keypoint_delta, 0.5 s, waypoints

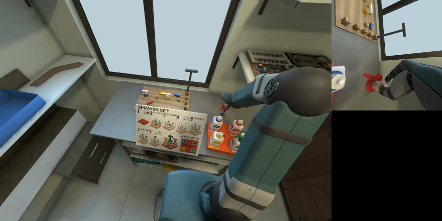R 409 612 532, 54 83 15, -27 0 96, 2, tips 15 34 124, 17 58 126, 7 45 63. Base. Camera 825, 0 79 61, 100 0 0

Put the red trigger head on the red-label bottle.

R562476423500500479509501472t502516495i502484494m500500500 B500500500
